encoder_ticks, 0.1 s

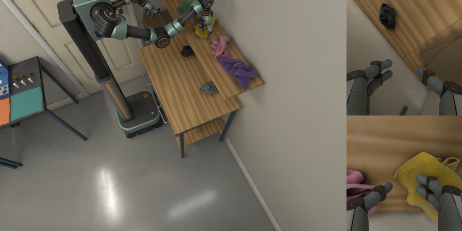R joints 49 -1 74 3 -115 -95, 646 -215 1215, 14 6 -99, -12 99 5, 43, tips 0 -30 144, 12 29 148, -12 30 147. L joints -17 20 125 22 -67 -34, 458 256 1066, 60 -16 -79, -53 66 -53, 43, tips 0 31 146, 12 -30 147, -12 -29 147. Torso joints 941. Base. Camera 112 -1147 2148, 11 43 -90, 93 -37 -6
2601,2037,2895,2083,739,972,43,0,-30,144,12,29,148,-12,30,147,1851,2271,3469,2296,1280,1664,43,0,31,146,12,-30,147,-12,-29,147,941,0,0,2048

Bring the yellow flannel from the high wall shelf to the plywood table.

2607,2038,2886,2082,737,987,46,0,-32,145,12,31,147,-12,31,147,1851,2271,3469,2296,1280,1664,43,0,32,145,12,-30,147,-12,-30,147,941,0,0,2048
